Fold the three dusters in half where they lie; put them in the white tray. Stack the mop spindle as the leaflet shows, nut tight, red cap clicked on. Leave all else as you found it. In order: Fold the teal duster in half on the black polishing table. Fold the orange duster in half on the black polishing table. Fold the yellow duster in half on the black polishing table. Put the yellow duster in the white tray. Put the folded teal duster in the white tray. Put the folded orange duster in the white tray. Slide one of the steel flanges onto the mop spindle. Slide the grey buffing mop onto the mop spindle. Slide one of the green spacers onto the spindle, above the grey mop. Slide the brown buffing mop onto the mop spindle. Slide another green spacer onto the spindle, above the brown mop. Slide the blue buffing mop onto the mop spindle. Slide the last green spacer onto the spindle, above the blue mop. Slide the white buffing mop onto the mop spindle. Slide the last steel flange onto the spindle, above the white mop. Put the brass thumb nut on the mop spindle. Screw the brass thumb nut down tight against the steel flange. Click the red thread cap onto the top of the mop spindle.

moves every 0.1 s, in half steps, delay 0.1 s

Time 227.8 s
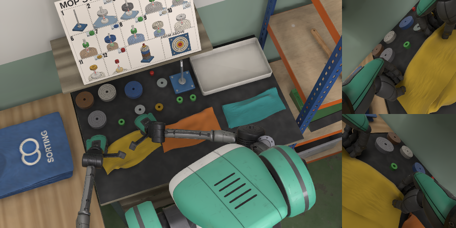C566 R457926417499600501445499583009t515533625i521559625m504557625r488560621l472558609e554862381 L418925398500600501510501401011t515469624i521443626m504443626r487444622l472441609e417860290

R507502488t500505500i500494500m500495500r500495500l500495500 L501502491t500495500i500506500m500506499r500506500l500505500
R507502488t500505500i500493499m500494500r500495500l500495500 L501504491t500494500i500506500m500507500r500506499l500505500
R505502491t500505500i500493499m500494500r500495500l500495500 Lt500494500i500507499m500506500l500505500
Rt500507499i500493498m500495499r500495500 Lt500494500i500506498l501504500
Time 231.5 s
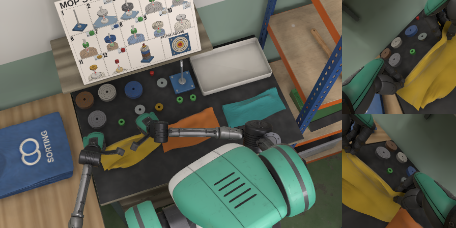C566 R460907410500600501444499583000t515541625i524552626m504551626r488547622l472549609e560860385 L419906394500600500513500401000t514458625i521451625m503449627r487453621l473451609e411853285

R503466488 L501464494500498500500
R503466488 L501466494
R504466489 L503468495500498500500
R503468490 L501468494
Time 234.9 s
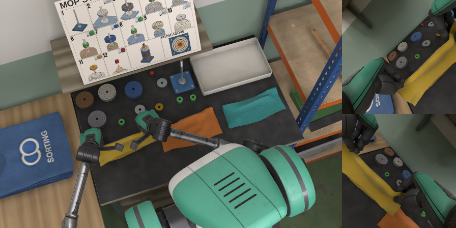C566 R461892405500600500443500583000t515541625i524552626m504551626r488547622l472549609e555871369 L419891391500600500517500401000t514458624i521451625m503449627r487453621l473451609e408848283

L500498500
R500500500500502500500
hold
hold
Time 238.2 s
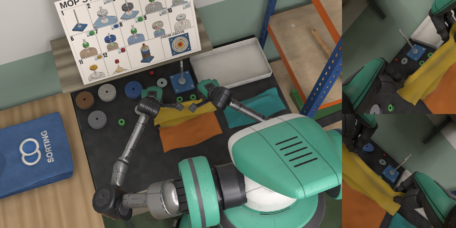C566 R517892436500600500462500593000t515541625i524552626m504551626r488547622l472549609e601871383 L473891431500600500497500400000t514458624i521451625m503449627r487453621l473451609e440849328

Re495522509 Le494516504
R500494500e492524510 L500494500e492518506
Re491530514 Le491522507
Re488534515 Le491526507
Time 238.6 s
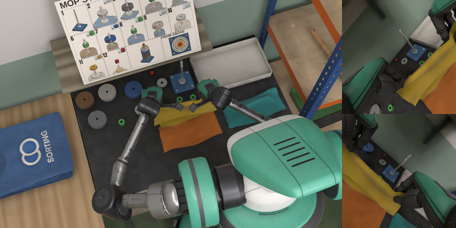C566 R517892436500600500462500593000t515541625i524552626m504551626r488547622l472549609e600877385 L473891431500600500497500400000t514458624i521451625m503449627r487453621l473451609e438853329

Re488534517 Le490528509
Re485534518 Le490528509
Re485536518 Le490528511
Re484536520 L500498500e490528511
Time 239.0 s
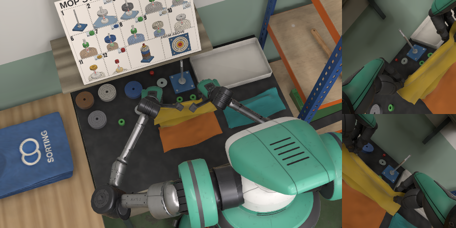C566 R517892436500600500462500593000t515541625i524552626m504551626r488547622l472549609e597884388 L473891431500600500497500400000t514458624i521451625m503449627r487453621l473451609e436859330

R500498500e484534520 Le492530512
Re483532517 Le492528512
R500500500e484528516 Le493524513
Re488522515 L502500501e494522511
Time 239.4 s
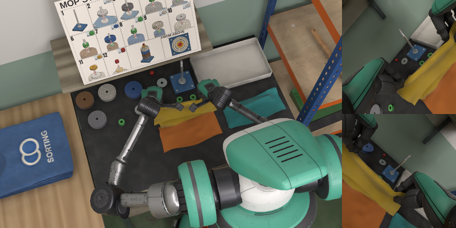C566 R517892436500600500462500593000t515541625i524552626m504551626r488547622l472549609e594891392 L473891431500600500497500400000t514458624i521451625m503449627r487453621l473451609e434865333

Re490518511 Le495518509
hold
R501502498e496508505 Le499508504
hold
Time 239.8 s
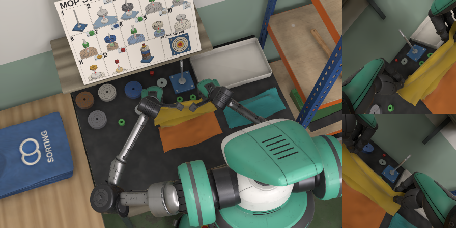C566 R517891436500600500462500593000t515541625i524552626m504551626r488547622l472549609e592894394 L473891431500600500497500400000t514458624i521451625m503449627r487453621l473451609e434867334

hold
hold
hold
hold
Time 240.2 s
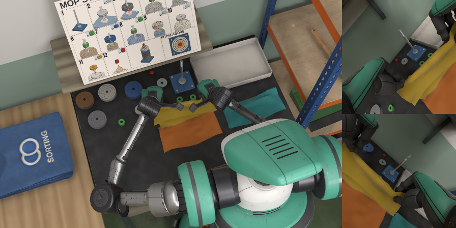C566 R517892436500600500462500593000t515541625i524552626m504551626r488547622l472549609e592894394 L473891431500600500497500400000t514458624i521451625m503449627r487453621l473451609e434868335

R502500501
hold
R500500500e491506488
Re478514471
Re468518459
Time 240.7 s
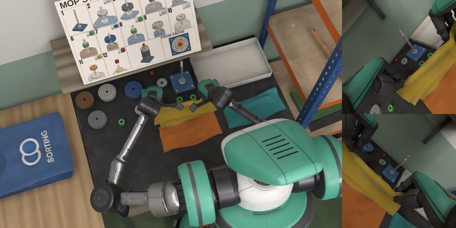C566 R517892436500600500462500592000t515541625i524552626m504551626r488547622l472549609e590896391 L473891431500600500497500400000t514458624i521451625m503449627r487453621l473451609e434868334

R500500500e470514460
Re483508477
hold
hold
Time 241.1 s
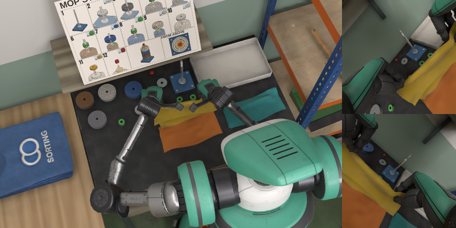C566 R517892436500600500462500593000t515541625i524552626m504551626r488547622l472549609e586898386 L473891431500600500497500400000t514458624i521451625m503449627r487453621l473451609e434868334

L500500500
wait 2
R508500503 L508500501
R519500507e519500511 L518500504500502500500
R526500511e533498522 L525498507
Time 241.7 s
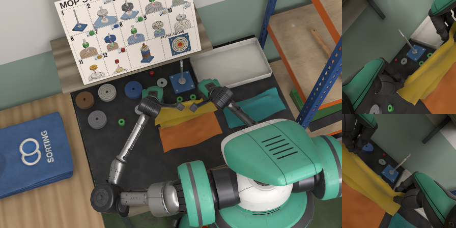C566 R519892436500600500462500592000t515541625i524552626m504551626r488547622l472549609e587898387 L475891431500600500496500400000t514458624i521451625m503449627r487453621l473451609e434869336

R530498513e539496527 L529498508
R531498513e541494527 L533500509500502500500
R533498514e546492527 L533500509
R535498516e548490527 L535500508500502500500
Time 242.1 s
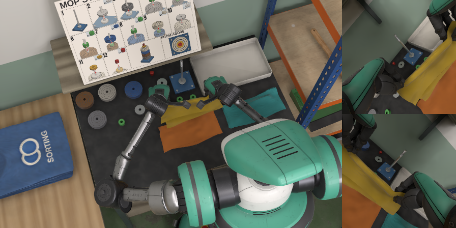C566 R525892439500600500462500593000t515541625i524552626m504551626r488547622l472549609e596896393 L481891433500600500495500400000t514458624i521451625m503449627r487453621l473451609e437872341

R536500517e548490526 L537498509
R540500518e551488522 L540498512500502500500
R542498519e553486523 L540498512
R541500521e554484521 L542500513500502500500
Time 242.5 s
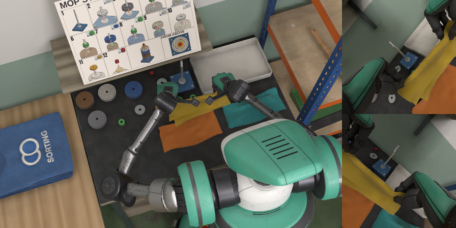C566 R534891443500600500462500593000t515541625i524552626m504551626r488547622l472549609e607894398 L490891436500600500494500400000t514457624i521451625m503449627r487453621l473451609e441876348

R541500521e548488513 L543502511
R543498522 L544498513501502498500
R543500522498498499500 L544500513501504498500
R543500522 L546500514
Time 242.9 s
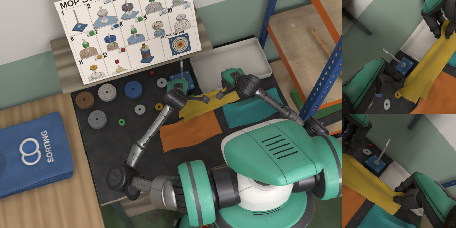C566 R543891448500600500462500592000t515541625i524552626m504551626r488547622l472549609e616892399 L499891438500600500492500400000t514457624i521451625m503449627r487453621l473451609e446879356

R544500524 L545498516500502500500
R548500526 L549500517500502500500
R551500524 L551500518500502500500
R555500526 L555500517500502500500
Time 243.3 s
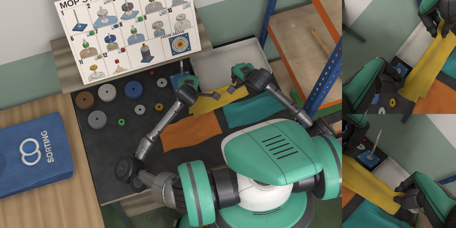C566 R553891453500600499461500592000t515541625i524552626m504551626r488547622l472549609e623892398 L509891442500600500490500400000t514457624i521451625m503449627r487453621l473451609e452881364

R558502529 L558502521500504500500
R558502529 L559502525
R558504529500498500500 L558502527500502500500
R555502530 L555504526501502498500
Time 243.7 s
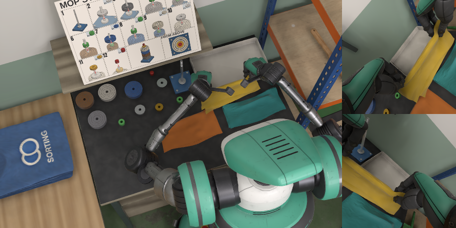C566 R565892459500600499461500592000t515541625i524552626m504551626r488547622l472549609e631891396 L522891447500600500488500401000t514457624i521451625m503449627r487453621l473451609e461882373

R551502529 L553504525501504498500
R544504526 L545504522
R536504525 L537504522502502501500
R500498500 L497498497500500500500
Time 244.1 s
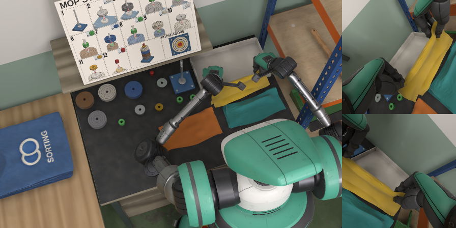C566 R572892463500600499460500592000t515541625i524552626m504551626r488547622l472549609e635890395 L532892452500600500486500401000t514457624i521451625m503449627r487453621l473451609e469882379

hold
L487498493
hold
hold
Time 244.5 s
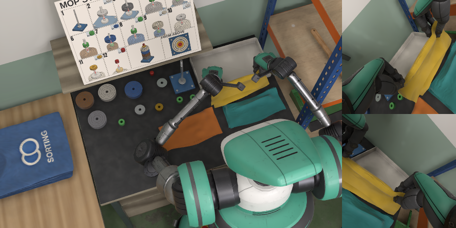C566 R572892463500600500461500592000t515541625i524552626m504551626r488547622l472549609e635890395 L529892451500600500486500401000t514457624i521451625m503449627r487453621l473451609e467882378

hold
R500500500
hold
hold
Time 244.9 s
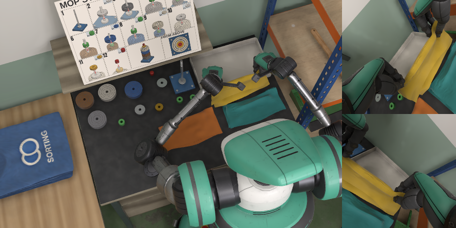C566 R572892463500600500461500592000t515541625i524552626m504551626r488547622l472549609e635890395 L529892451500600500486500401000t514457624i521451625m503449627r487453621l473451609e467882378

Re475518491
Re452532485
Re443534482
Re442530484
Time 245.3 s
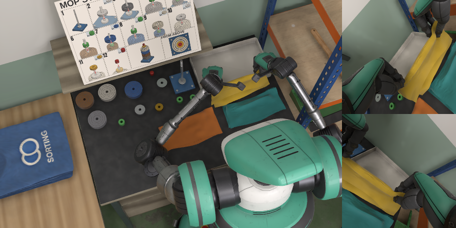C566 R572892463500600500460500592000t515541625i524552626m504551626r488547622l472549609e627895392 L529892451500600500487500401000t514457624i521451625m503449627r487453621l473451609e467882378

Re444526484
hold
hold
hold
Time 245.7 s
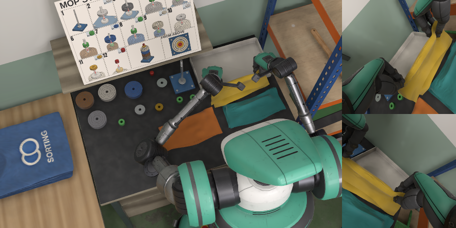C566 R572892463500600500460500592000t515541625i524552626m504551626r488547622l472549609e620899390 L529892451500600500487500401000t514457624i521451625m503449627r487453621l473451609e467882378

hold
R502498501
R504498501 L504500501 B500502499
R506500502 L506500502 B499504499
R505500504500498500500 L508500503 B499506498
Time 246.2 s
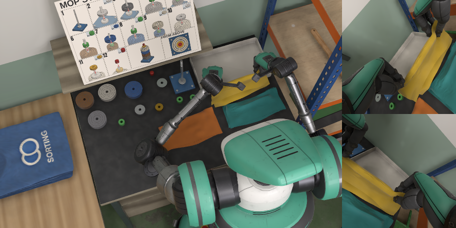C566 R572892463500600500461500592000t515541625i524552626m504551626r488547622l472549609e620898390 L530892451500600500486500401000t514457624i521451625m503449627r487453621l473451609e467882378

R507498505 L508498503500498500500 B499507497
R511498506 L511498504 B499509496
R514500509 L513500505 B498510496
R514500509500498500500 L515500505500498500500 B498512496
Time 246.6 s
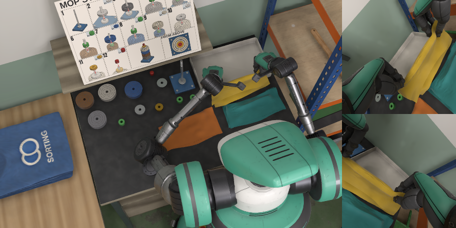C566 R572892463500600500460500592000t515541625i524552626m504551626r488547622l472549609e618898388 L530892451500600499486499401000t514457624i521451625m503449627r487453621l473451609e466882379

R514498509 L515498507 B498513496
R518498510500498500500 L516498508500498500500 B498514495
R517500512500498500500 L518500508500498500500 B497515495
R519500513500498500500 L520500509500498500500 B497516494
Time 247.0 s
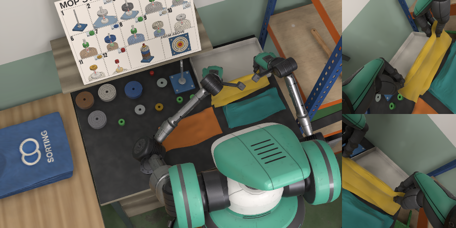C566 R572892463500600499460500592000t515541625i524552626m504551626r488547622l472549609e615897386 L530892451500600499486499401000t514457624i521451625m503449627r487453621l473451609e465881381

R520498511500498500500 L521498507501498498500 B497516494
R520498510500498500500 L520498509 B498516494
R519500512500496500500 L522500509500498500500 B498516494
R521500515 L520500508500496500500 B498516494
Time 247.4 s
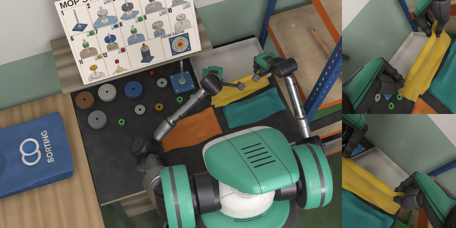C566 R572892463500600499460500592000t515541625i524552626m504551626r488547622l472549609e611896383 L530892451501600500486500401000t514457624i521451625m503449627r487453621l473451609e463881382

R521500515500498500500 L520500508 B497516494
R517498511 L519498508502498501500 B497515494
R516498509500498500500 L519498508502498501500 B497514495
R516500509 L519500507500498500500 B498514495
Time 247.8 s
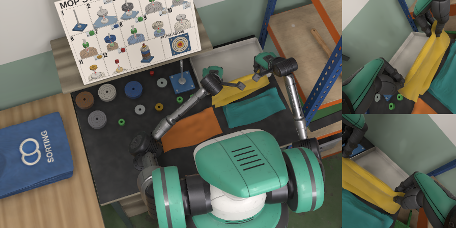C566 R572892463500600499461501592000t515541625i524552626m504551626r488547622l472549609e607895381 L530892451500600500486500401000t514457624i521451625m503449627r487453621l473451609e462880383

R518500509500498500500 L517502507 B498513495
R514500510 L515500506500498500500 B498511496
R512500508 L511500505 B498510497
R511498505502498501500e496500501 L512498503 B499509497
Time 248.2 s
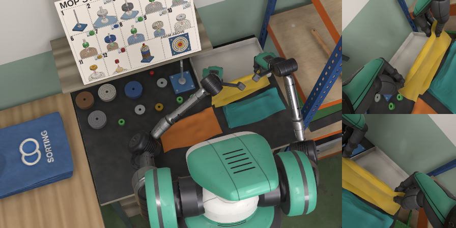C566 R572892463500600499460501592000t515541625i524552626m504551626r488547622l472549609e604894379 L530892451500600500487500401000t514457624i521451625m503449627r487453621l473451609e460879384

R509498505 L510498503 B499507497
R505500503 L507500504 B499505498
L505500503500498500500
R504500501 B500501500
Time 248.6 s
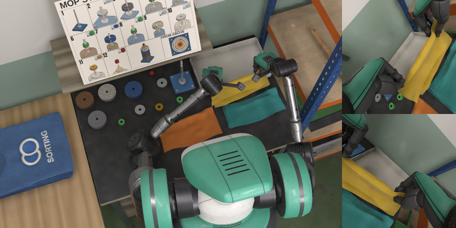C566 R572892463499600500460500592000t515541625i524552626m504551626r488547622l472549609e602894378 L530892451500600500486500401000t514457624i521451625m503449627r487453621l473451609e460879384

hold
hold
R498498499
hold
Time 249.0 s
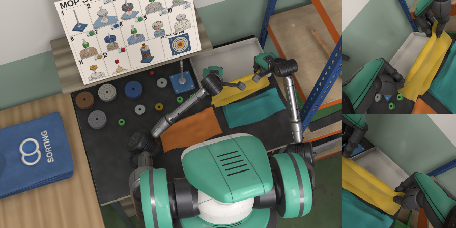C566 R572893463499600500460500592000t515541625i524552626m504551626r488547622l472549609e602894378 L530892451500600500487500401000t514457624i521451625m503449627r487453621l473451609e460879384

hold
hold
R501504511 L502502509
R503508521 L501506519
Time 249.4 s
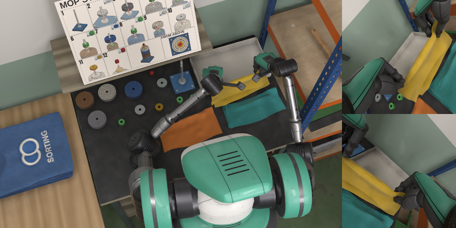C566 R572893463499600500460500592000t515541625i524552626m504551626r488547622l472549609e602894378 L530892451500600500487500401000t514457624i521451625m503449627r487453621l473451609e460879384

R504512526 L503510528
R503514528501498498500 L502514530500502500500
R500514531 L500514531
R498516531 L498516531
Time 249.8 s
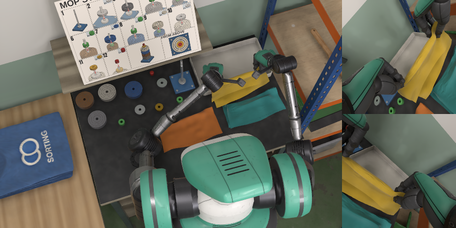C566 R573895469500600500460500591000t515541625i524552626m504551626r488547622l472549609e601892381 L530894457500600500486500401000t514457624i521451625m503449627r487453621l473451609e462878385

R496520530 L496518532
R494522531500500500500 L495520534
R492524531498500499500 L493522535
R492526531 L490526537
